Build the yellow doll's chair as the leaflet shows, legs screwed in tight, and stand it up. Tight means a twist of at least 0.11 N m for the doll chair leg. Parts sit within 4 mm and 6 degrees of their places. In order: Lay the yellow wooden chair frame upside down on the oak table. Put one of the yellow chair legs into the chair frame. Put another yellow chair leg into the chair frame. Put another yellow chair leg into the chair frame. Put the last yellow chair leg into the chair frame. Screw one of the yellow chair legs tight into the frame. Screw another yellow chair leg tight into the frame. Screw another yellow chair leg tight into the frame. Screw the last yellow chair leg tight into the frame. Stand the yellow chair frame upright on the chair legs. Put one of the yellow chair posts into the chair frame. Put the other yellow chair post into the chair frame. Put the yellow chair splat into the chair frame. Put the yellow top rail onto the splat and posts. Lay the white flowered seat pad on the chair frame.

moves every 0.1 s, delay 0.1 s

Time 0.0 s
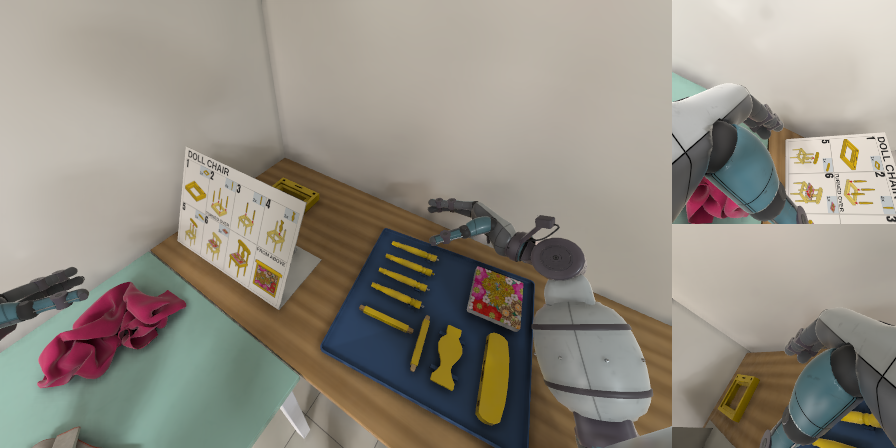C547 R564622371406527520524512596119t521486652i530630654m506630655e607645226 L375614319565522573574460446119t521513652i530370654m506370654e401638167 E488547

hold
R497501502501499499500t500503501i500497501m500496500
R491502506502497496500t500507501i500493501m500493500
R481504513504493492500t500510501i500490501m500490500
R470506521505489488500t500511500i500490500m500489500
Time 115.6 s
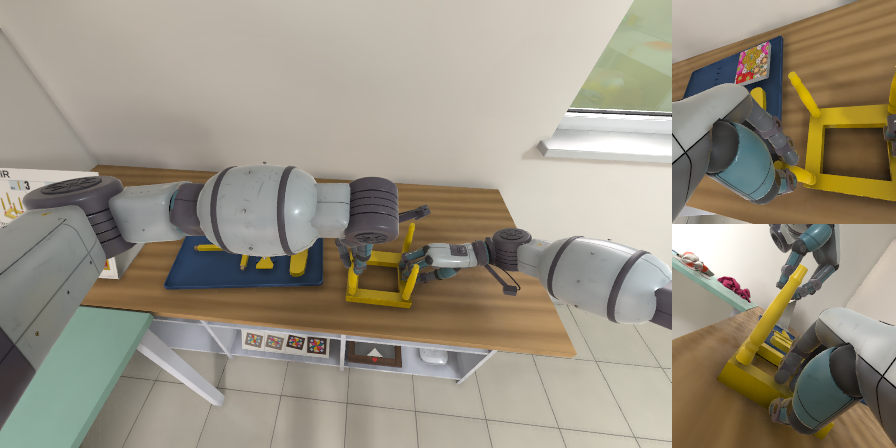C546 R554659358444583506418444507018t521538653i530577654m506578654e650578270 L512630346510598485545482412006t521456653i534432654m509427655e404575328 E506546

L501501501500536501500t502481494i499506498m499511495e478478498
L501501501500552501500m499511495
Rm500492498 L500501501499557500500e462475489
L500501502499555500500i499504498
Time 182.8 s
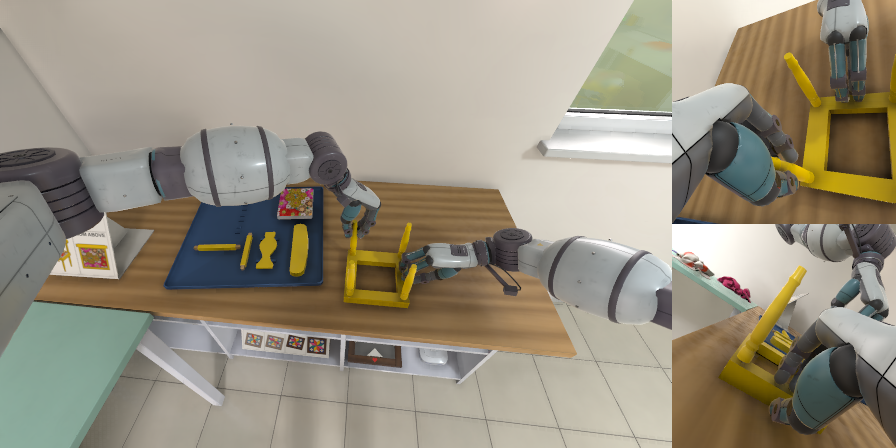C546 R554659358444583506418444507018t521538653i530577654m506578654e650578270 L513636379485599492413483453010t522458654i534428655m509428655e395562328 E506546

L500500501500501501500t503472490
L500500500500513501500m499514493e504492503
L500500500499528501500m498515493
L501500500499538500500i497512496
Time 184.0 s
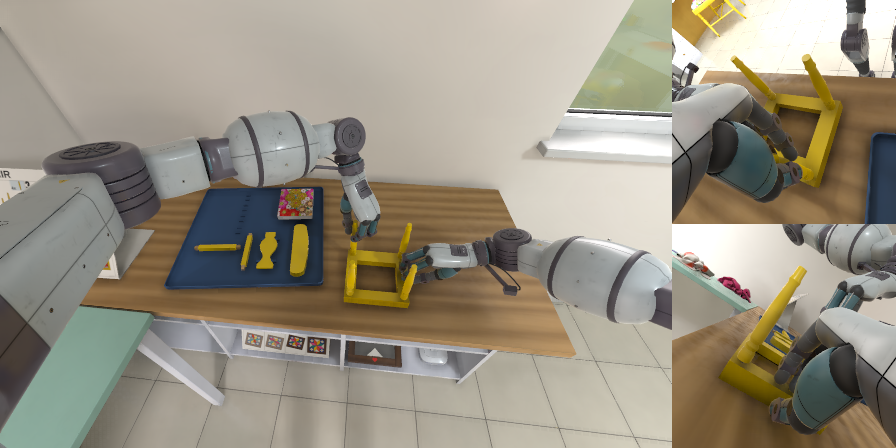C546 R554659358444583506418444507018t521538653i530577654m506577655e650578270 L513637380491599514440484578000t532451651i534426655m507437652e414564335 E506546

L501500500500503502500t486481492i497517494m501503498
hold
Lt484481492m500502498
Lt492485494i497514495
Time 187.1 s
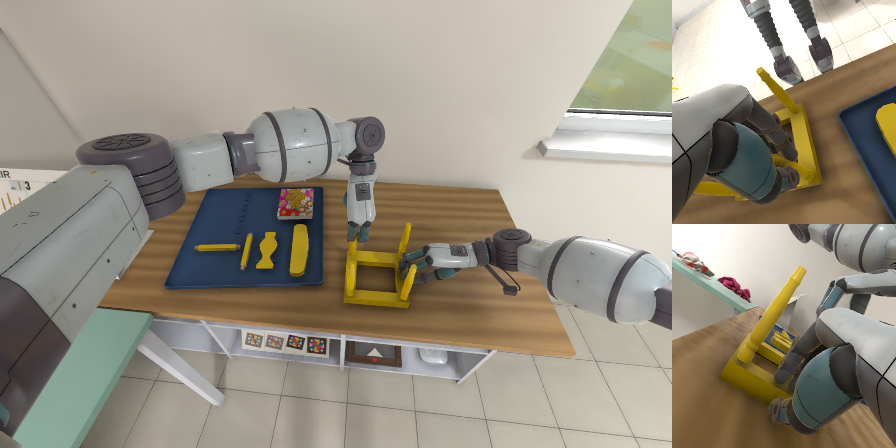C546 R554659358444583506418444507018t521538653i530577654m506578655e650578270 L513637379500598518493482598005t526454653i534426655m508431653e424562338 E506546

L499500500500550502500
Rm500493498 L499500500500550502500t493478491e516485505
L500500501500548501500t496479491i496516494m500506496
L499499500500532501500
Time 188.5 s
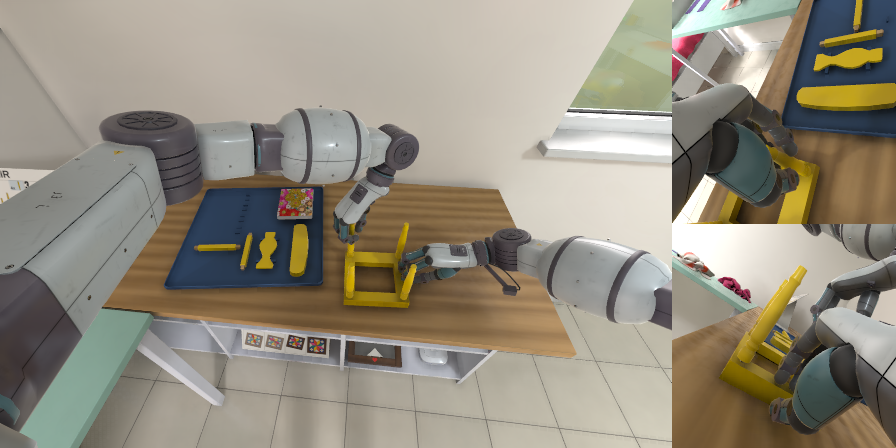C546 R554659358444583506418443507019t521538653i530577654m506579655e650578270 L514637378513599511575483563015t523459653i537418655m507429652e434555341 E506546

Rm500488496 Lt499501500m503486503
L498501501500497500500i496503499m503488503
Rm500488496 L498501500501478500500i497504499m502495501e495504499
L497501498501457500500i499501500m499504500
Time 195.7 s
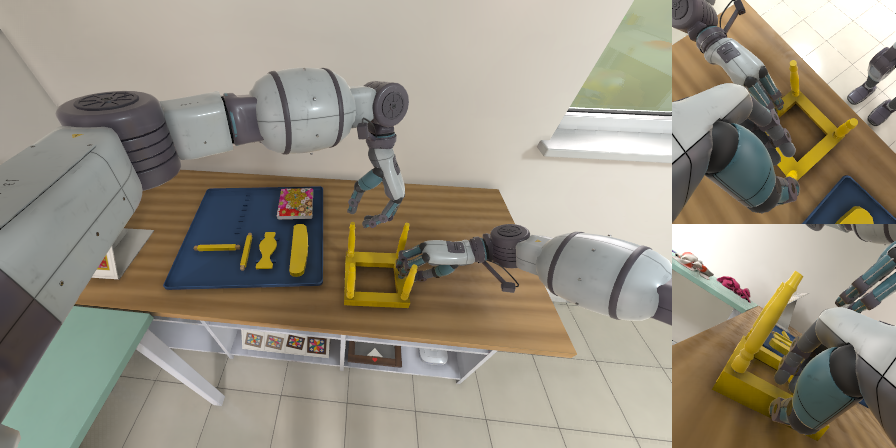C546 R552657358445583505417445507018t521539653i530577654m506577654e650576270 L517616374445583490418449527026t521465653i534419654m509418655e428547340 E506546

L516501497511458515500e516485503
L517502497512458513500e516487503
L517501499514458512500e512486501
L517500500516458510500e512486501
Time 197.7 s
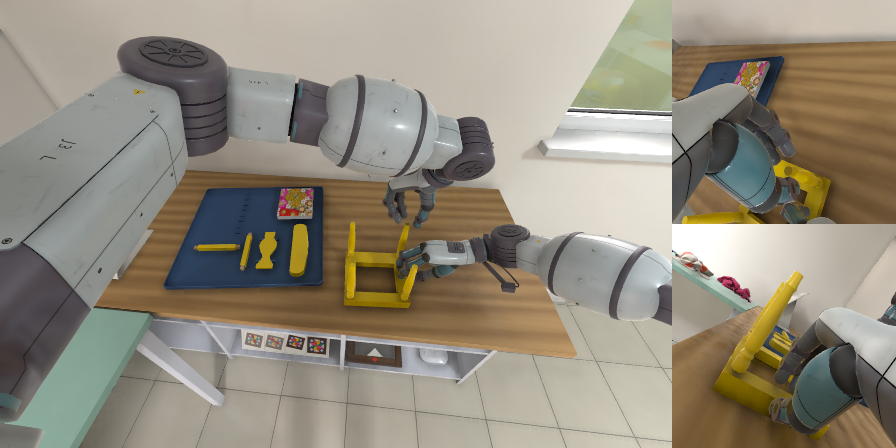C546 R552657358445583505417445507018t521539653i530577654m506577654e650576270 L547622375512599488569483430026t521465653i534419654m509418655e451534342 E506546

hold
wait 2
L500500499
hold
hold
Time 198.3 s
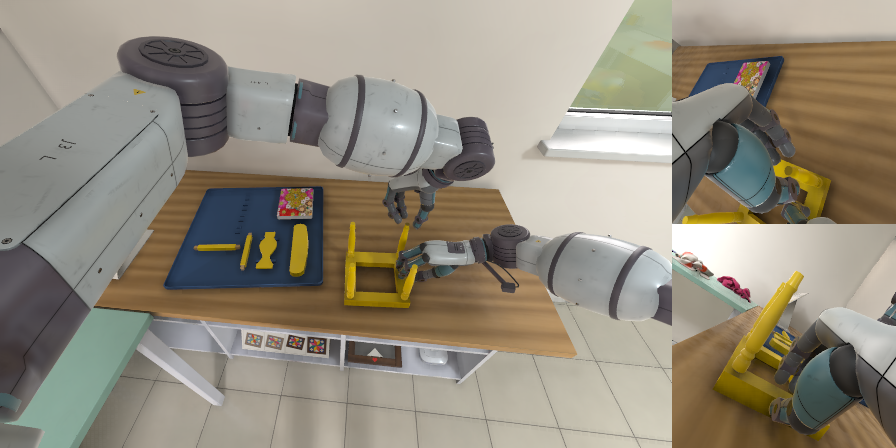C546 R552657358445583505417445507018t521539653i530577654m506577654e650576270 L547622375512599488569483430026t521465653i534419654m509418655e451534342 E506546

hold
R500502500 L500504500
R500504500500499500500 L500508500500500501500
R499507500500498500500 L500513500
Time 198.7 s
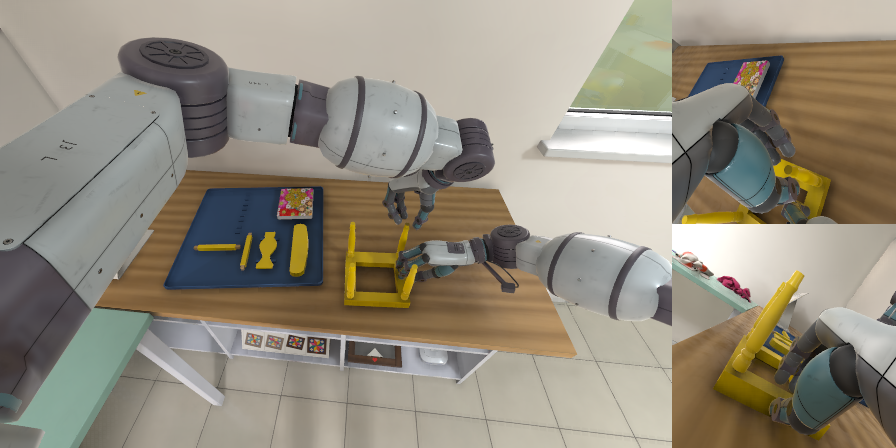C546 R552657358445583505417445507018t521539653i530577654m506577654e650576270 L547623375512599488569483430026t521465653i534419654m509418655e451534342 E506546

R499509501500497501500 L500516500500500500500
R499508501 L500515500500500499500
R499507501500499500500m499500500 L500510500
L500505501e500499500
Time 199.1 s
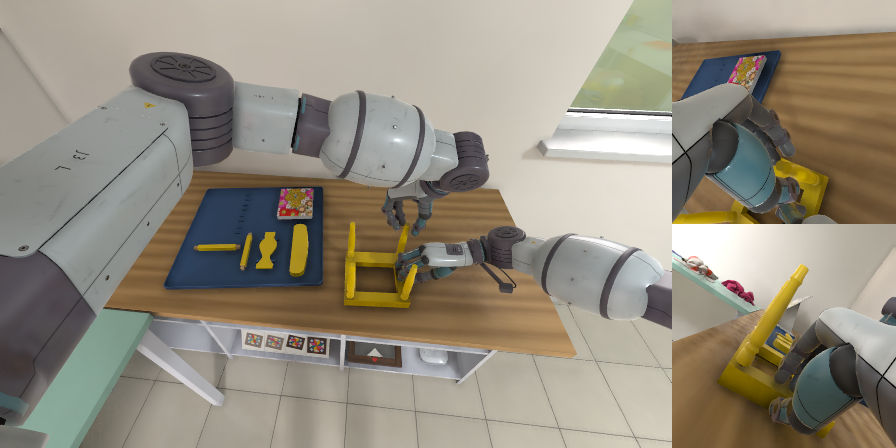C546 R552659358444582504418443505018t521539653i530577654m506578654e648578272 L547628375512599488569483430026t521465653i534419654m509418655e452538343 E506546

hold
Rm500499501
Lt500498500i500501500m500502500
R499506501m500499502 Lt500495500i500504500m500505500
Lt500495500m500505500
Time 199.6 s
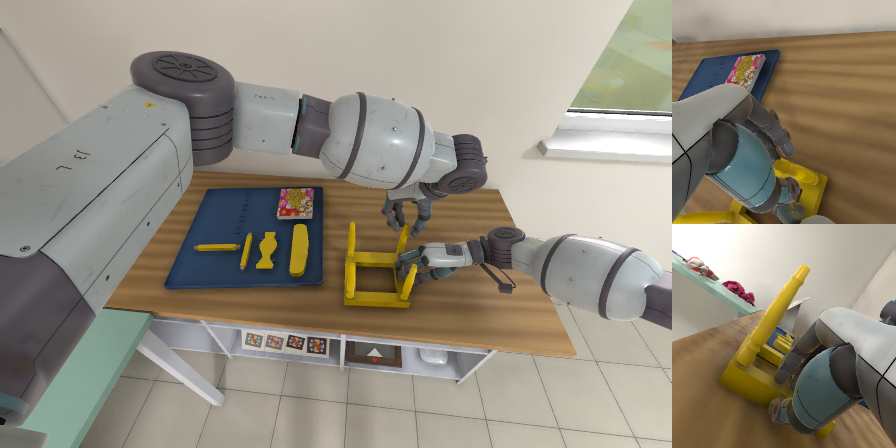C546 R551659358443582504418443504018t521539653i530577654m506578653e648579272 L547629375512599488569483430025t521465653i534419654m509419655e452538343 E506546

L500500501t500495500i500504500m500506500
Lt500495500i500504500m500506500
Lt500496500i500504500m500506500
Rm499499502 Lt500496500i500505500m500506500
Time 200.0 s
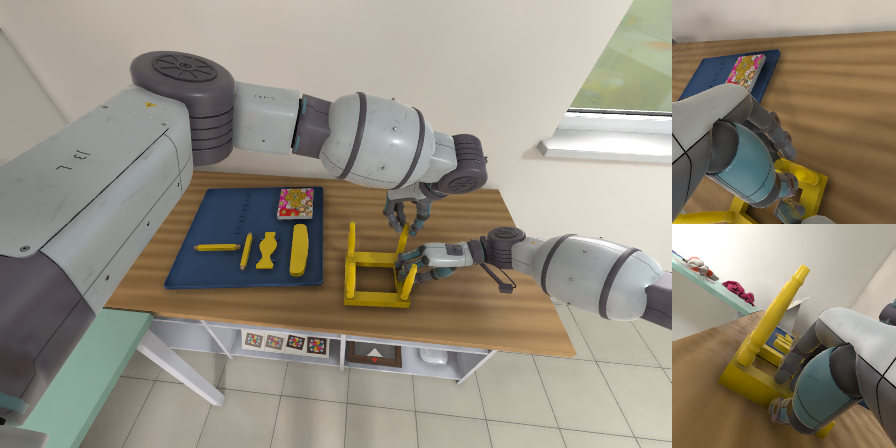C546 R551659358443582504418443504018t521539653i530577654m506578654e648579272 L547629375512599488569483430013t521459653i534424654m509426655e452538343 E506546

Lt500495500i500505500m500506500
Lt500500499i500505500m500501499
Lt500498499i500501500m500502499
Lt501492497i499502498m499505497
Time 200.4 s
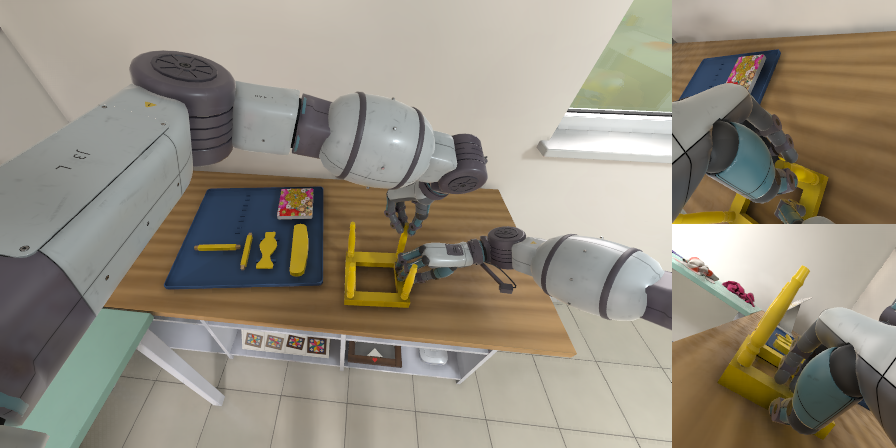C546 R552659358443582504418443504018t521539653i530577654m505577655e648579272 L547629375512599488569483430007t521457653i534429655m509430655e452538343 E506546

Lt501486496i499504498m499507497
Rm500499501 Li499505498
Lt501489497
Lt501489497i498506498
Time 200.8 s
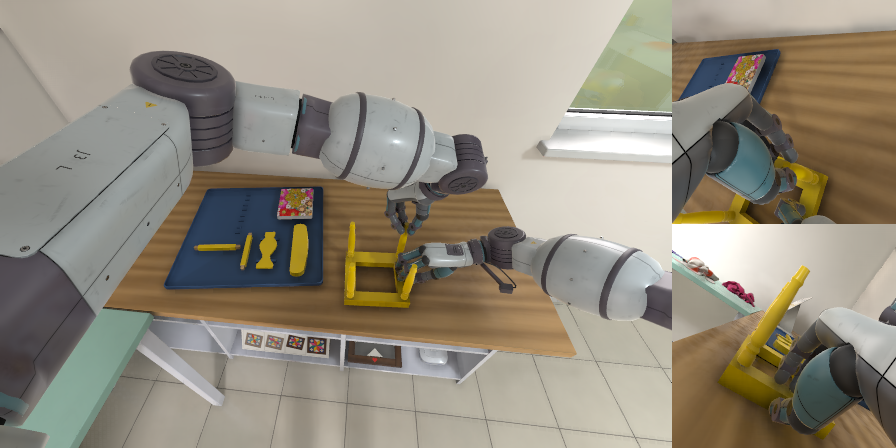C546 R551659358443582504418443504018t521539653i530577654m506577655e648579272 L547629375512599488569483430003t522454653i533429654m509434654e452538343 E506546

Lt501490497m500503499
Lt501488496i499507498
L500501502500504500500t501485495i499508497m500504498
L500501502499525500500m500505498
L501501503499547500500t501485495i498508497e470487500
Rm500499501 L501501502499558499500t501487496i498507498m500503499
L501500501499560499500t501486495i498508497m500504498e462489498
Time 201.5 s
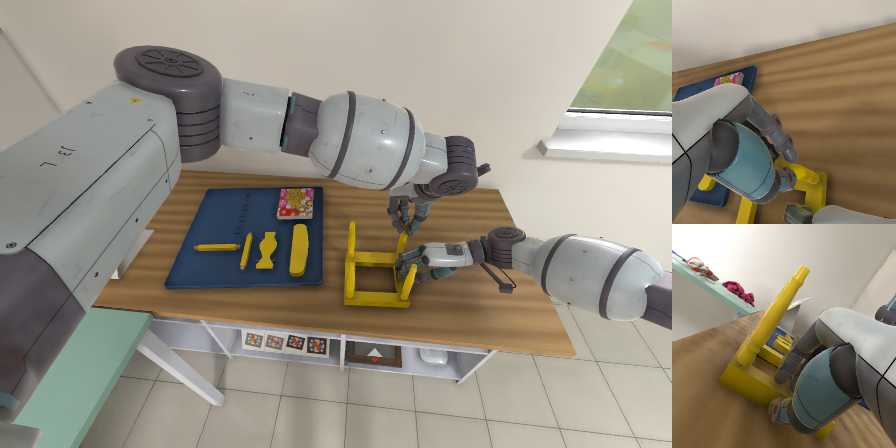C546 R551659358443582504418443504018t521539653i530577654m506578655e648579272 L547629375506599484542483411002t522454653i534429654m509434654e446536343 E506546

L501501501499557499500t501485495
L502501501499552499500e472487496
L501501500499547499500i498509497e480488497
L502500500499542499500
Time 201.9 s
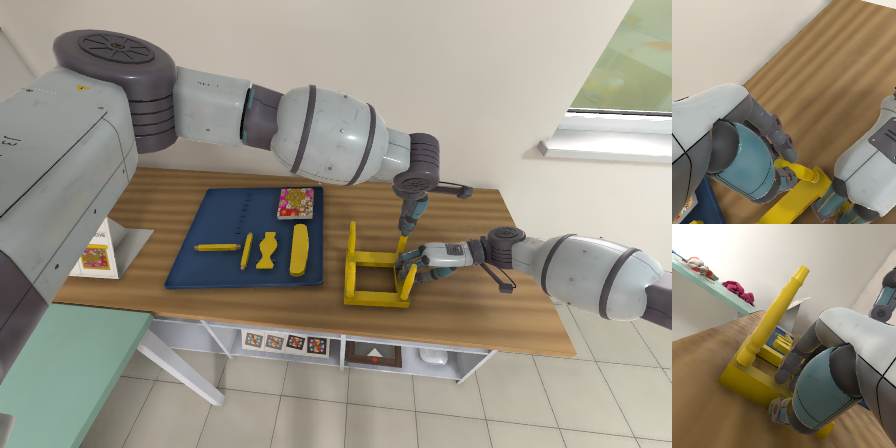C546 R552659358443582504418443504018t521539653i530577654m506577655e648579272 L547629375492598484463482409002t522454653i534429654m509434654e434531342 E506546

L501501500498538499500e486502498
L501501500498537499500
L501501499498536499500
L501501499498535499500
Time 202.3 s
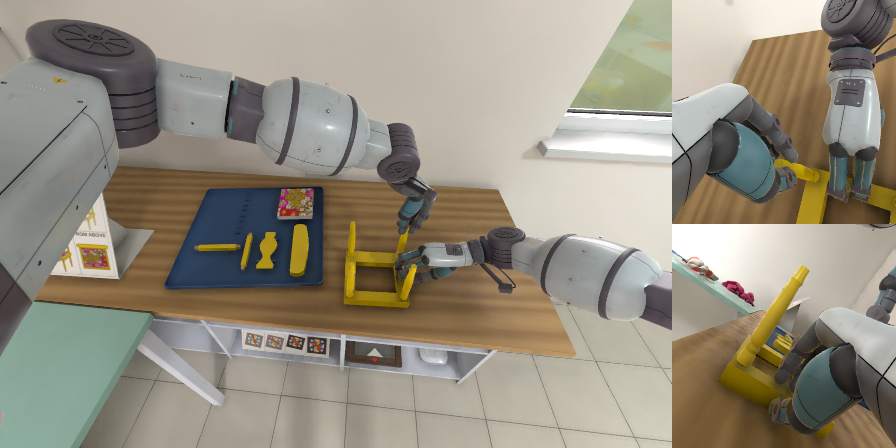C546 R552659358443582504418443504018t521539653i530577654m506577655e648579272 L546629376485598491419482444002t522453653i534429654m509433654e429531341 E506546

L501501499498535500500e500518501
L501501498499535500500e505514501
L501501498499536500500
L501501498498536500500e512521501
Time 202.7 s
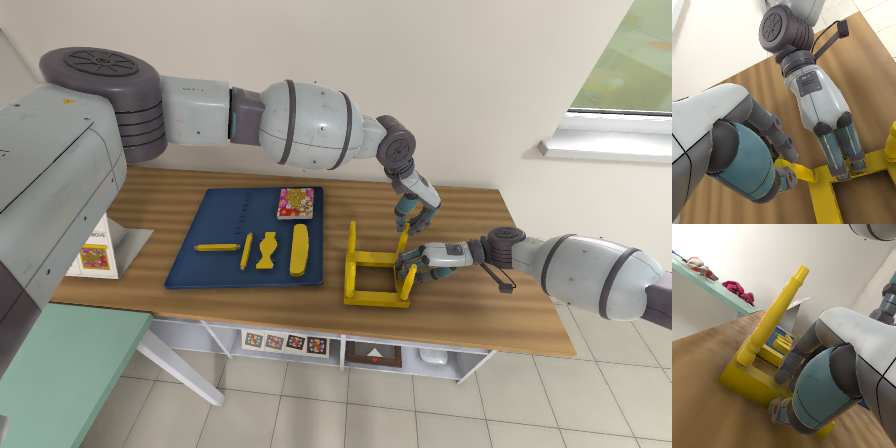C546 R552659358443582504418443504018t521539653i530577654m506578655e648579272 L546629376483599499402483490002t522454653i534429654m509434654e429537341 E506546

Rm500499500 L500501498498538501500
L500501498499542501500
L500501497499546501500e530516502
L499501497499550502500
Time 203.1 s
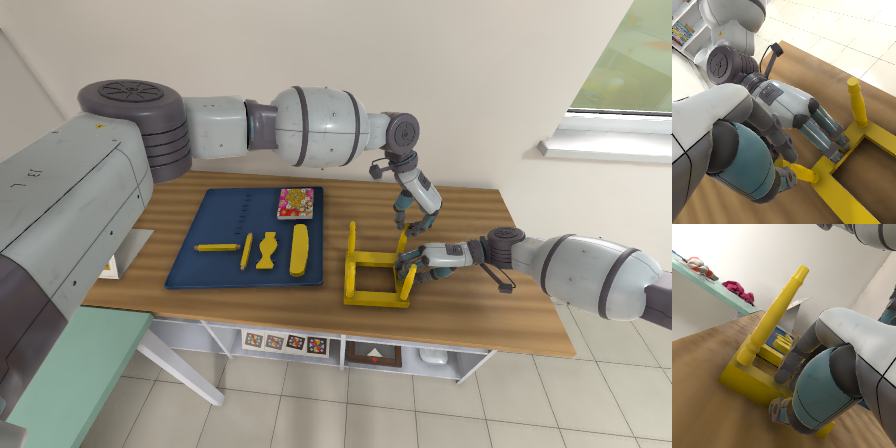C546 R551659358443582504418443504019t521539653i530577654m506578654e648579272 L546629376486599509412483544002t522454653i534429654m509434654e434546342 E506546

Rm500498501 L499501498499555502500e544505501
L499501498499558502500t500484495i498509497m500503499
Rm500497501 L499501498500560503500e547497499
L498501499500561503500
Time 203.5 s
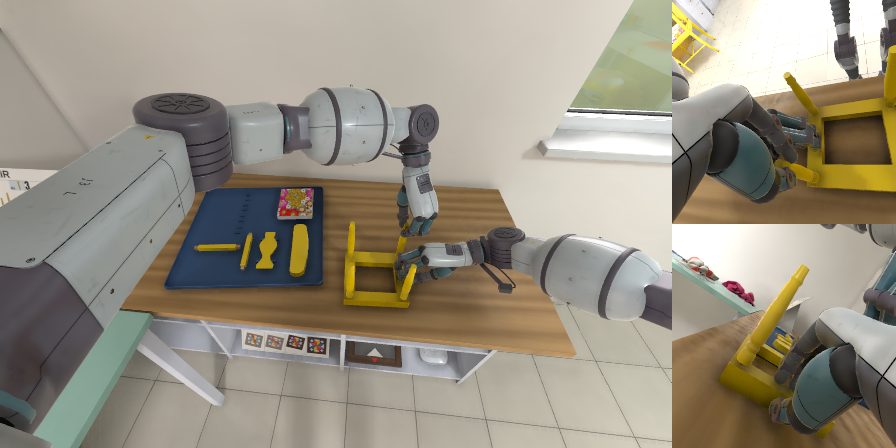C546 R551659358443582504418443504019t521539653i530577654m506579655e648579272 L547629376497599517467483593002t522454653i533429654m509434654e450550342 E506546

L498501500500561503500e537489497
Rm500496500 L498501500500561503500
L498501501501561503500t500484495m500502500e521483498
L499501501501545503500t500493498i499504499m500501500
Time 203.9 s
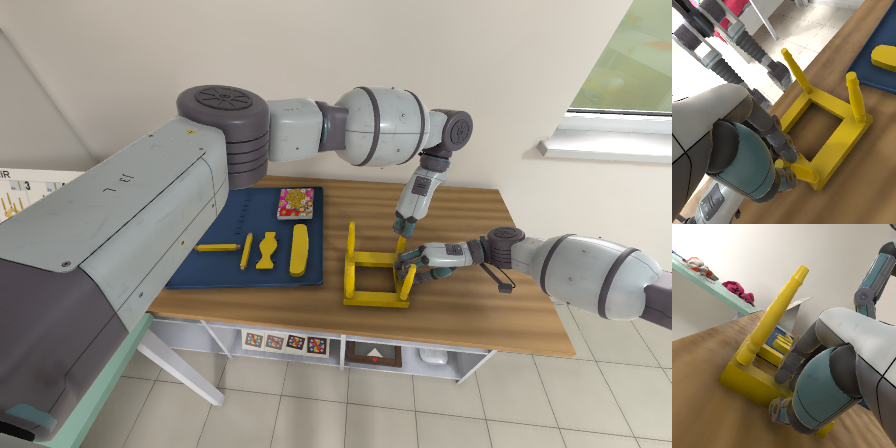C546 R551659358443582504418443504019t521539653i530577654m506578655e648579272 L547630376511598514552482584002t521454653i533429654m509434654e463547341 E506546

L499501501501521502500t500501500i500501500m500500499
Li500500499m500500499
L499501501t500501500m500499500
Rm500496499 Li500499500
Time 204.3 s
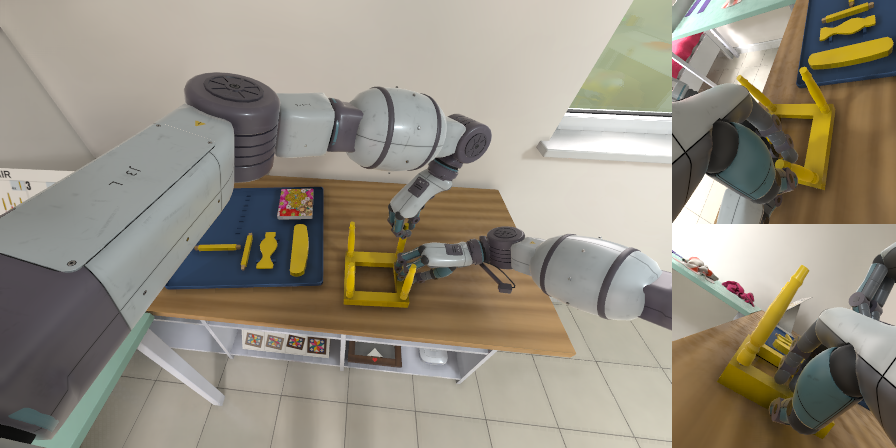C546 R551659358443582504418443504018t521539653i530577654m506578655e648579272 L547630375515598509581482556004t522456654i534429655m509434653e466543341 E506546

Lt500501499i500498500m500497500
Lt500505499i499495500m500492500
Lt499506500i499494500m500488501
Lt500504500i500496500m500490501
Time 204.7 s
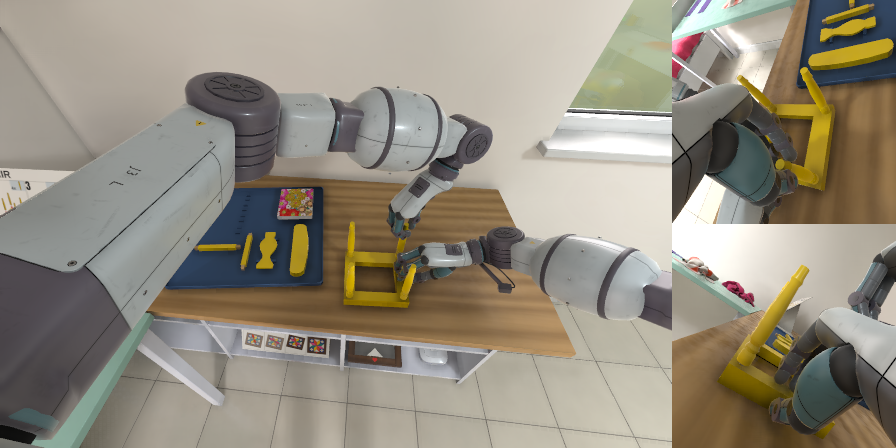C546 R551659358443582504418443504018t521539653i530577654m506578654e648579272 L547630375515598510581482556009t522458653i534426654m509431653e466543341 E506546

Rm500495500 L499501502t500500501i501500500m500496500
Lt500499500m500501500
L500501502
Lt500499500
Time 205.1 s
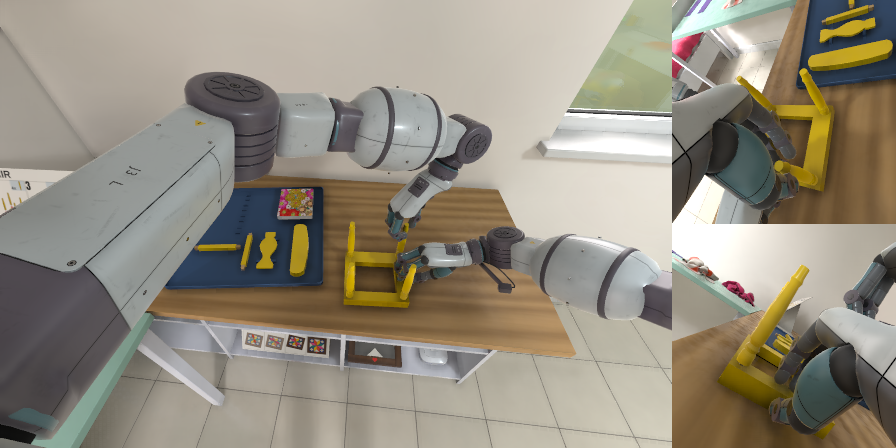C546 R551659358443582504418443504018t521539653i530577654m506578655e648579272 L546630376514598510581482556018t521461653i534423654m509423654e466543341 E506546

Rm499495499
L500501501500494500500
L500501502500473500500e498506500
L501501503500453500500
L501501502500442500500e483513501
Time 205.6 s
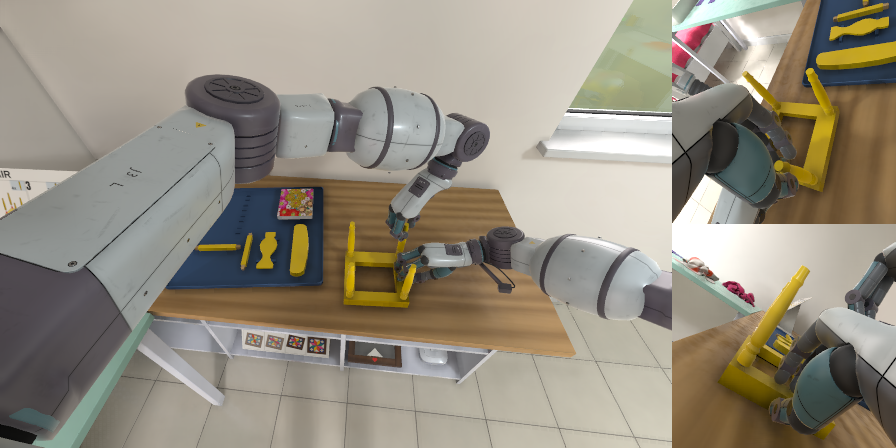C546 R551659358443582504418443504018t521539653i530577654m505577655e648579272 L546630376512598513571482569016t521460653i534423654m509424654e466544342 E506546

Rm501495499 L500502501500439499500
L500501501500439499500e465508503
Rm501495499 L500501501500440499500
L501500502500440499500e455501501
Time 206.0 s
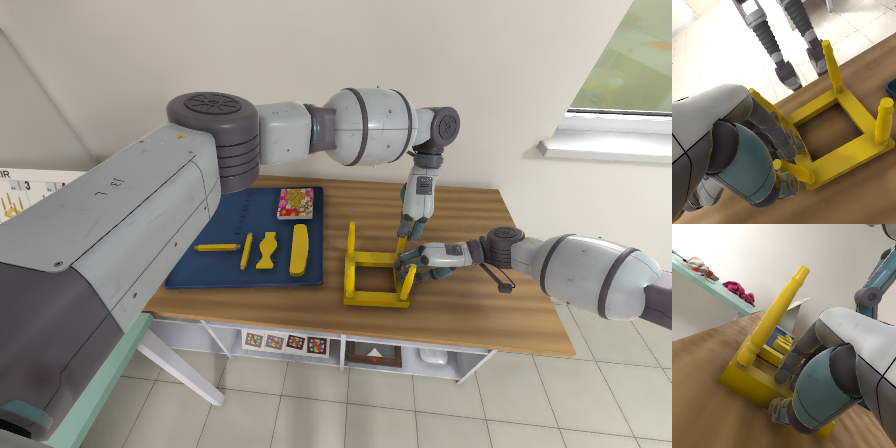C546 R551659358443582504418443504018t521539653i530577654m506578654e648579272 L546630376498598518494482598016t521460653i534423654m509424654e457549342 E506546

L501501501500442498500e453497500
L500500501500446498500e456485499
L499501500501450498500e461480499
L499501500501454498500
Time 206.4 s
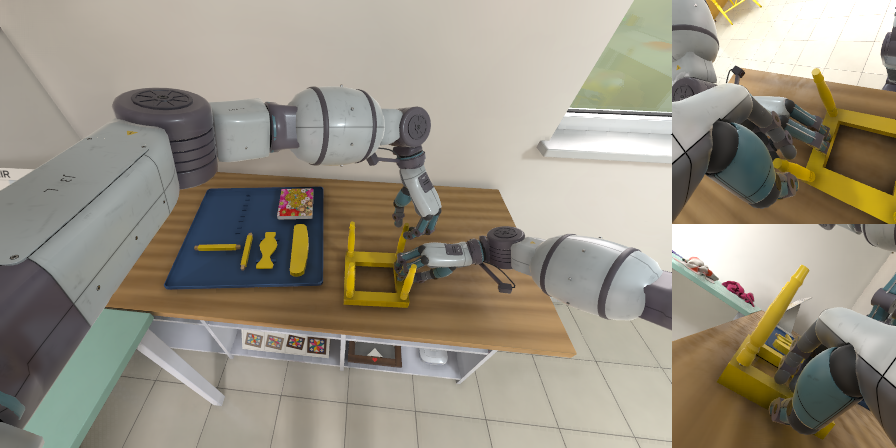C546 R551659358443582504418443504018t521539653i530577654m506578654e648579272 L546630376484598511423481562016t521460653i534423654m509424654e440547342 E506546

L499502500501459498500e474479498
L499501501501462498500
L499501501501463498500e488470498
L499501501501465498500
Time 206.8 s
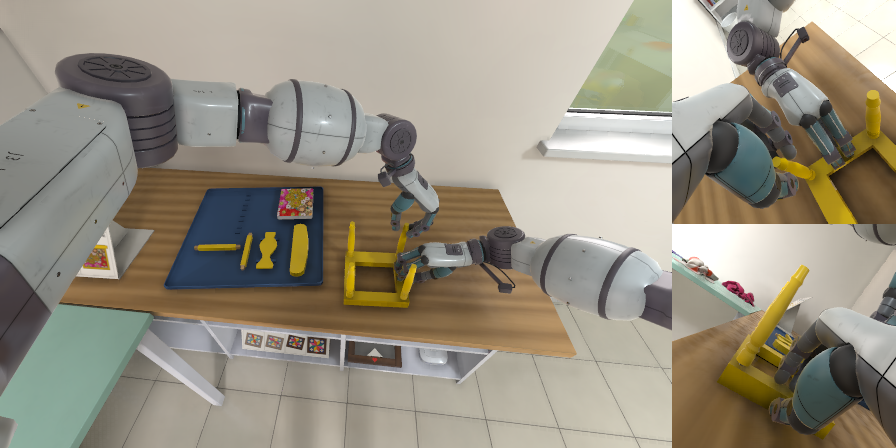C546 R551659358443582504418443504018t521539653i530577654m506578654e648579272 L545629376481598501402481505016t521460653i534423654m509423655e430537342 E506546

L500500501501467499500e502468498
L501500501501467499500i499501500e501478498
L501500502501466499500e495500499
L500502502500464500500e491527501
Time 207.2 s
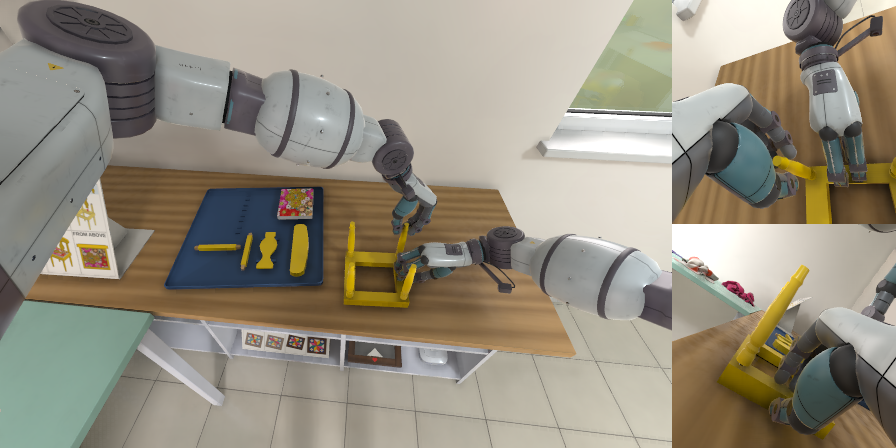C546 R551659358443582504418443504018t521539653i530577654m506578655e648579272 L545629376484598493411483458016t521460653i534423654m509424654e430526341 E506546

Rm500494499 L500500503501463500500e489543500
L500500503501461500500t500497500i500500501m500502500e494550499
L501500502501456500500t500494500i500499500m500505500e506538500
L502501499501451501500
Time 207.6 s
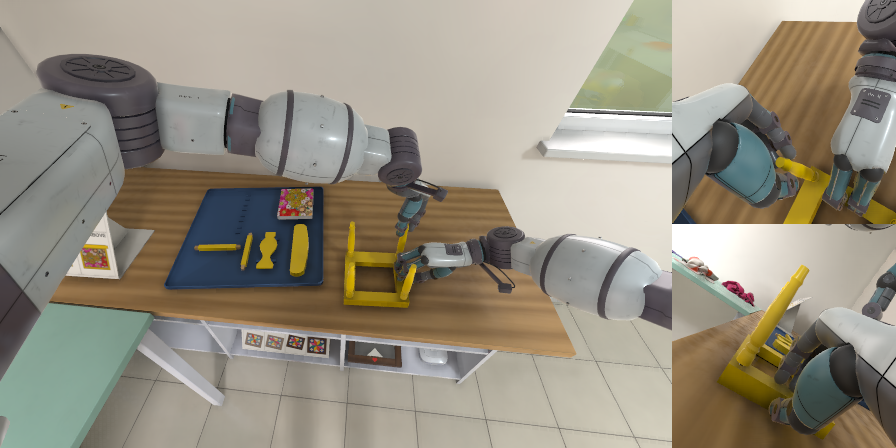C546 R551659358443582504418443504018t521539653i530577654m506577654e648579272 L545629376491598485445482418016t521460653i533423655m509424654e426541341 E506546

L503500499501447501500t500495500m500505500
L502500500501444501500t500499500m500505500e537509503
L500502500501442502500t500500499m500505500
L500501500501441502500t501494498i500502499m500501499e543514501
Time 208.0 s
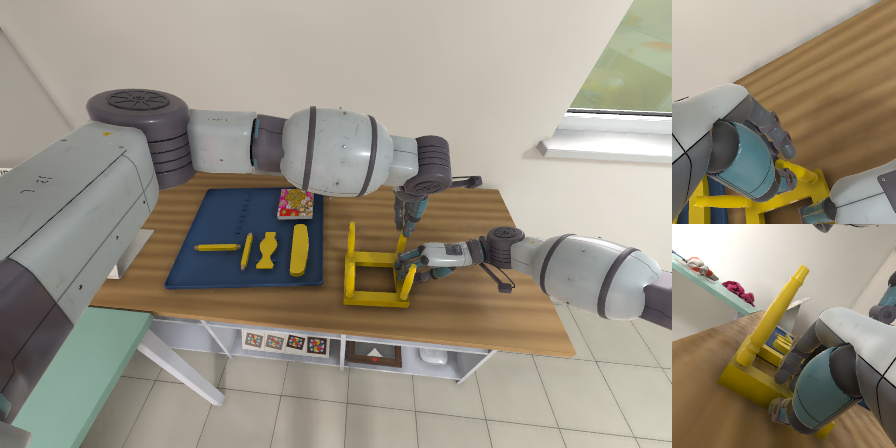C546 R551659358443582504418443504018t521539653i530577654m506577655e648579272 L546629375505598482517482403009t521455654i533422655m509430655e436548342 E506546

L501502499500458502500t502487497i500505499m500503498
Lt503482494i499507498m499505496
L501501502500512502500t503483495
L500501503500537501500i499506498m499506497
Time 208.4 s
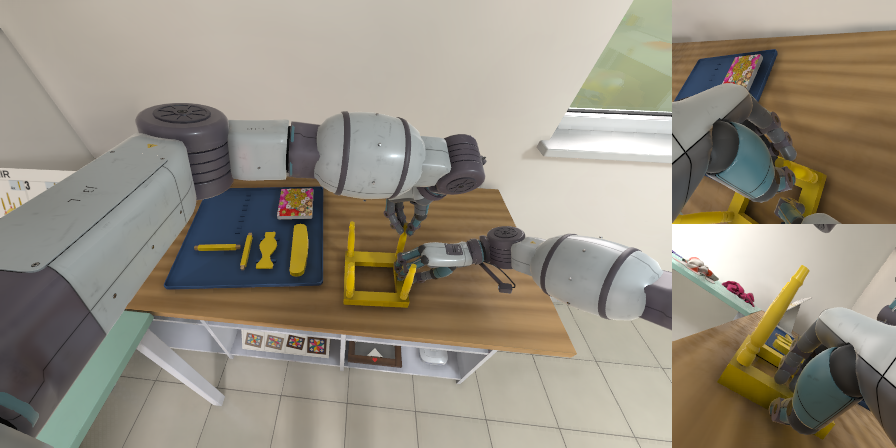C546 R551659358443582504418443504018t521539653i530577654m506578655e648579272 L546629375513598488568482429003t520452653i533426654m509432654e447553342 E506546

L499501503499551501500
L500501503499557501500m500503499
L500501503499557500500t502485495e463491497
L499501504499554499500
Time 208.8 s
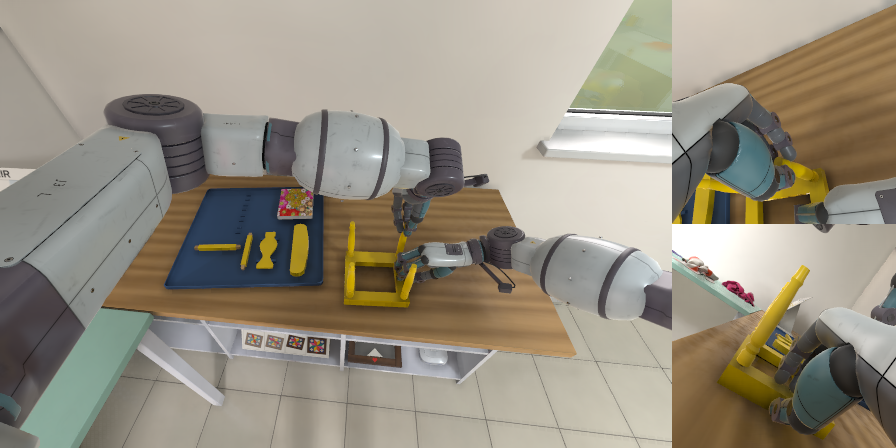C546 R551659358443582504418443504018t521539653i530577654m506577655e648579272 L546629375501599483512483402000t521451653i533426654m508435652e437549342 E506546

L499502504499551499500e471494496
L499502503499548499500e478496497
L499502502499546499500e486489498
L500503501499544499500e497473501
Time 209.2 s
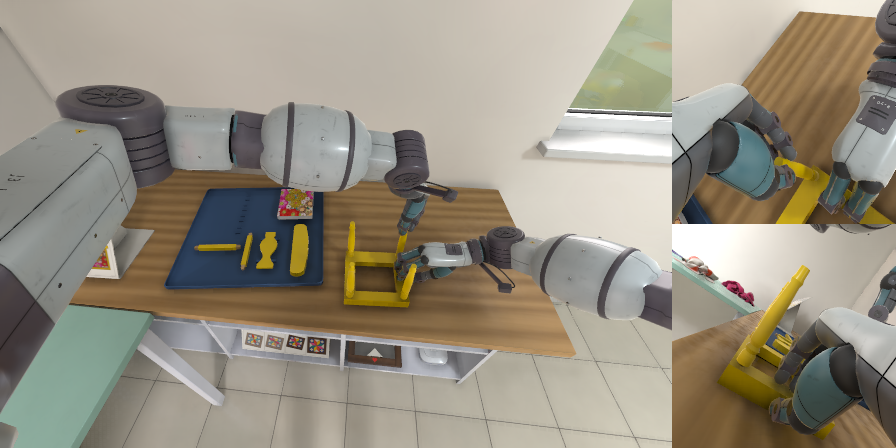C546 R551659358443582504418443504018t521539653i530577654m506577655e648579272 L546629375489598486443483420000t521451653i534426654m508435652e426546341 E506546

L500503501499541500500e502474501
L500503500498538500500t501486495i498508498m500501500
L499503500498537500500
L499503500498537500500e505519500
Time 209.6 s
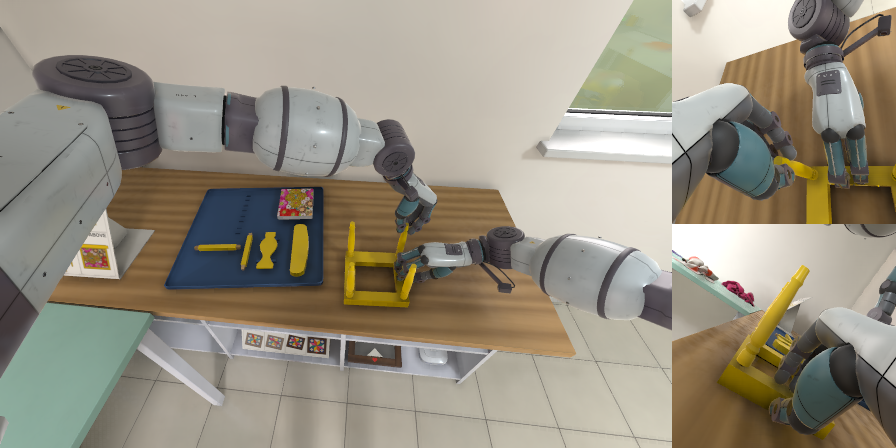C546 R551659359443582504418443504018t521539653i530577654m506577655e648579272 L545629376483598495408482465000t521450652i534425654m508435652e425539341 E506546

L501503499498538500500
L502502499499539500500i499510497
L502502499499541500500e521518502
L502502499499544501500
